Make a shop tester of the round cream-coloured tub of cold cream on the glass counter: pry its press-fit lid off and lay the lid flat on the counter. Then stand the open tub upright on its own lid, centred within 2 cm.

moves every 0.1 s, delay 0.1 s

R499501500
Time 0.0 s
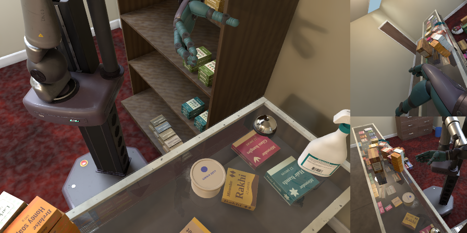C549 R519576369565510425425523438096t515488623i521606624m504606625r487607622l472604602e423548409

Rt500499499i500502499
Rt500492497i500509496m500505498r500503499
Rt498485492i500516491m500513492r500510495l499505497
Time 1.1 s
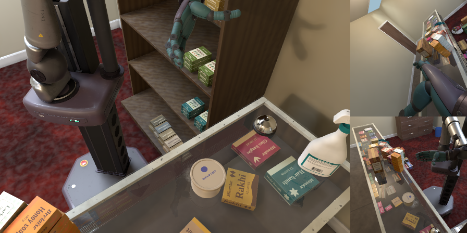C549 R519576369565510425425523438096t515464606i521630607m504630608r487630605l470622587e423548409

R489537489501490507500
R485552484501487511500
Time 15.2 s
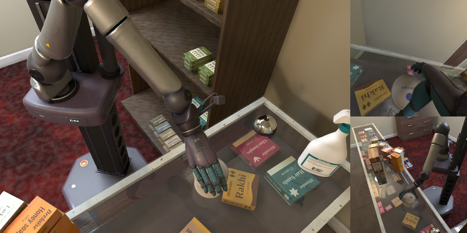C549 R529670345532595494524486404096t515477617i521617618m504618619r487618615l472615594e448561398

R498504501499500500500
hold
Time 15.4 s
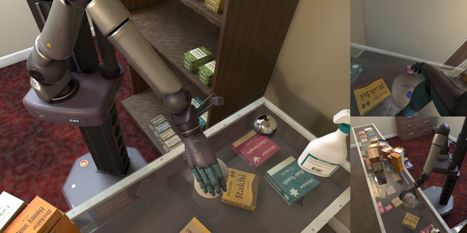C549 R528672345532595494525485404096t516477617i521617618m504618619r487618615l472615594e449562398

hold
hold
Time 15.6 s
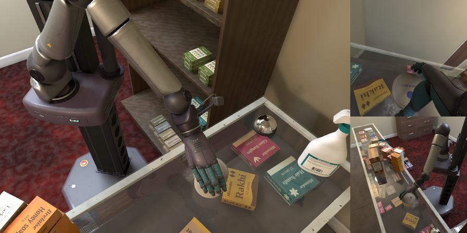C549 R528672345532595493525485404096t516477617i521617618m504618619r487618615l472615594e449562398

R499501501i500497502m500497502r500498501l500498502
R499502501499500500500t500511506i500488507m500488507r500488507l500489508
Rt500512506i500488507m500488506
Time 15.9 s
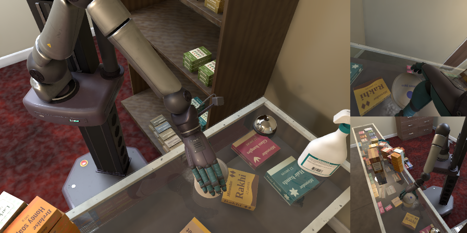C549 R528672345532595493524485404096t515477617i521615619m504616620r487616616l472613596e449562398

Rt500510505i500486505m500487504r500489504l500490506
Rt500513503i500487502m500488501r500488501l500491505
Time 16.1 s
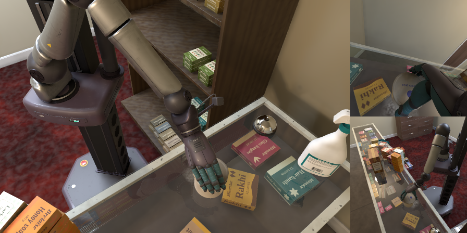C549 R528672346532595493525484404096t515486622i521606624m504607625r487607621l472605602e449562399

Rt500502501i500499500m500501500r500496500l500497502
Rt499508502m500501500
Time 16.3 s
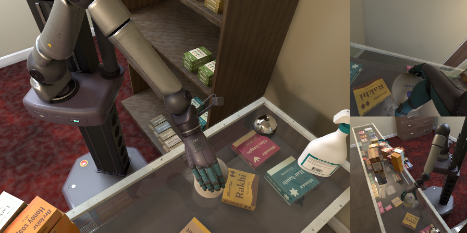C549 R528672345532595492525484404096t516486622i521601625m504603625r487601621l472600605e449562399

Rt499514503i500499501m500500501
Rt499515504i500495502m500497501r500498500
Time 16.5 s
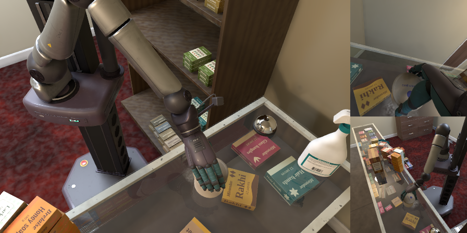C549 R528672346532595492525484404096t516488623i521605624m504606625r487603621l472600604e449562399

Ri499491503m500492501r500497501l500499500
Rt499513503i499490503l500498501
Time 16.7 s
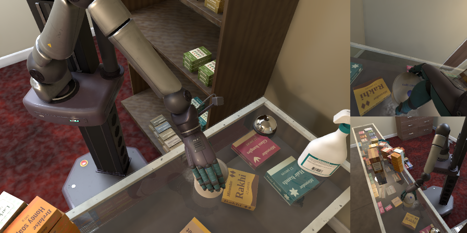C549 R528672346532595493525484404096t516489624i521605624m504607625r487603621l472600604e449562399

R499500500
R499495500502500499500t498515503i500492502
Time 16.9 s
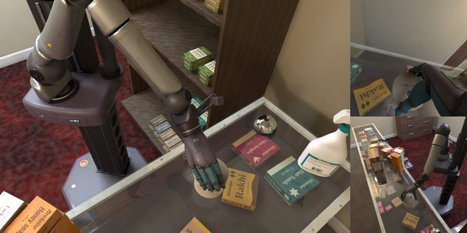C549 R528672345532595493525484404096t516488623i521604625m504606625r487603622l472599605e449562399

R499487499505500499500r501498500
R499478499508500499500
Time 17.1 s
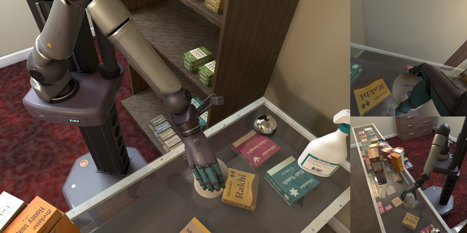C549 R528672345532595493524485404096t516489623i521604625m504605625r487602622l472599605e449562399

R499473499509500499500
R500479499
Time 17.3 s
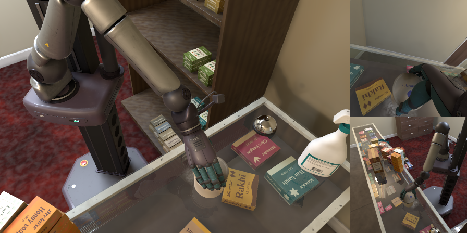C549 R528668345532595497524489404096t515489623i521603625m504605625r487603621l472599605e446560397

R499487500
Rt500514503i499493502r500497501
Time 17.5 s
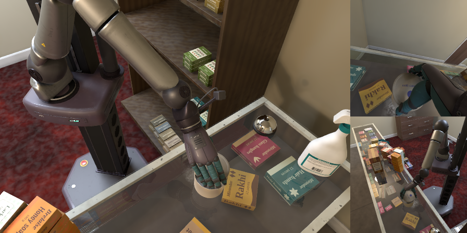C549 R528664345533594501524493403096t515489623i521603625m504605625r487603621l472599605e443558396

R499499501501500500500
R499500500
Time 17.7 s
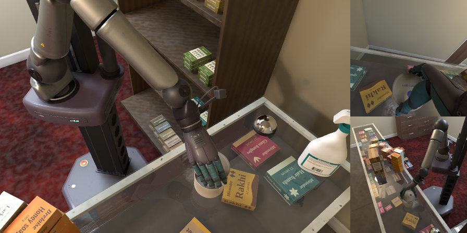C549 R528663345533594502524493403096t515489623i521604625m504605625r487603621l472599605e442558395

hold
hold
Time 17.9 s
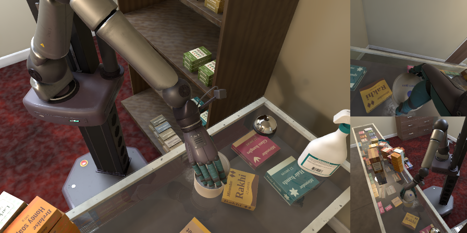C549 R528663345533594502524494403096t515489623i521603625m504605625r487603622l472599605e441558395

hold
R489500494500502500500
R477500487500504501500
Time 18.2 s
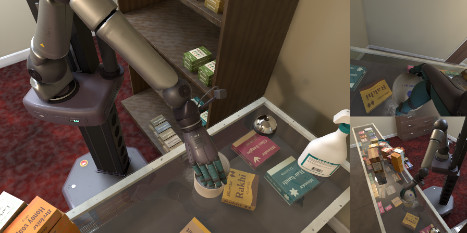C549 R528663345533594502524494403096t515489623i521603625m504605625r487603622l472599605e441558395

R461500477500508502500e487492502
R451500471500510502500e484491502
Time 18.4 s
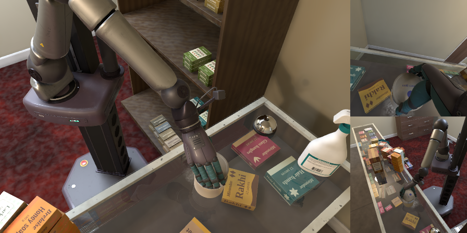C549 R526663344533595502523494403096t515489623i521603625m504605625r487603622l472599605e440557395

R445503467500512502500e484492501
R444508466500512503500e487494498
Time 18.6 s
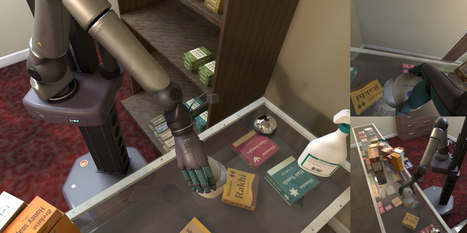C549 R519663340531595500518494402096t515489623i521603625m504605625r487603622l472599605e438556395

R449521469501512503500e500501496
R457535474501511503500e515509495
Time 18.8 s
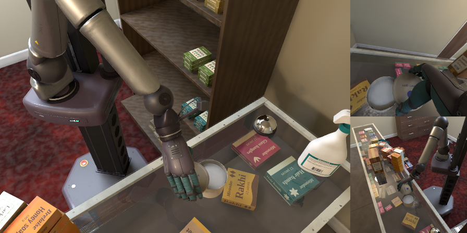C549 R511664334530595498512494401096t515489623i521603625m504605625r487603622l472599605e436555395

R471545483e527516494
R483548491
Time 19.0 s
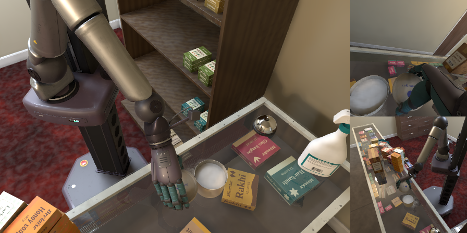C549 R503668329529596497506495400096t515489623i521603625m504605625r487603622l472599605e437556394

R492543497
R496536500
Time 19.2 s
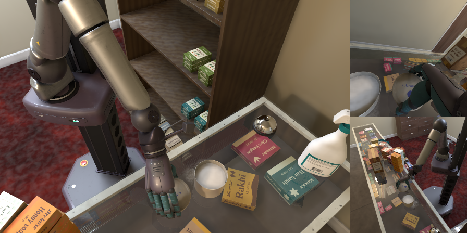C549 R500674327528596496503495400096t515489623i521603625m504605625r487603622l472599605e442559393

R497528500
R498520500
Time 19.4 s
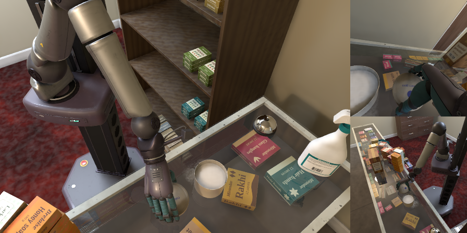C549 R499682327528596496502495400096t515489623i521603625m504605625r487603622l472599605e446562392

R499513500
hold
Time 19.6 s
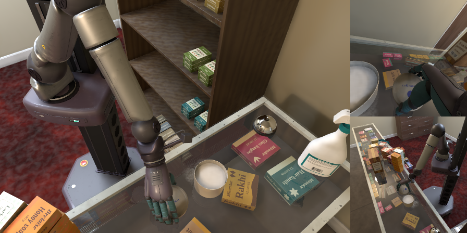C549 R499685327528596496502495400096t515489623i521603625m504605625r487603622l472599605e448564390

hold
hold
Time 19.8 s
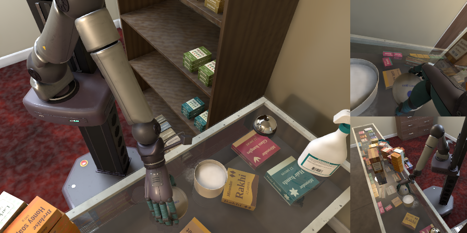C549 R499686327528596496502495400096t515489623i521603625m504605625r487603622l472599605e449564389

hold
Rt500510503i499495502m500495501r501498501
Rt500503501i500498500m500498500r500499500
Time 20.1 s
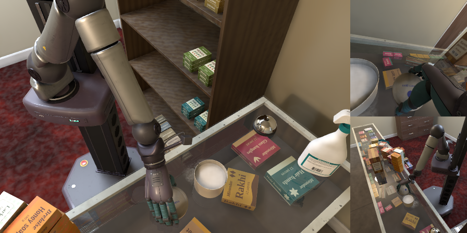C549 R499687327528596496502495400096t515489623i521604625m504605625r487603622l472599605e449565389

R499500501t500499500i500501500m500501500r500501500l500501500
Rt500498500i500504499m500504499r500503500l500503499
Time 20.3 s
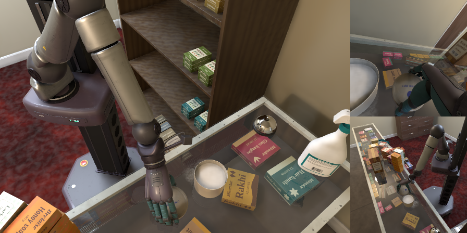C549 R499687327528596496502495400096t515487623i521603625m504605625r487603622l472599605e449565389

Rt500497499i500506497m500506497r500506499l500504498
Rt500494496i500509495m500508495r500508497l501506496
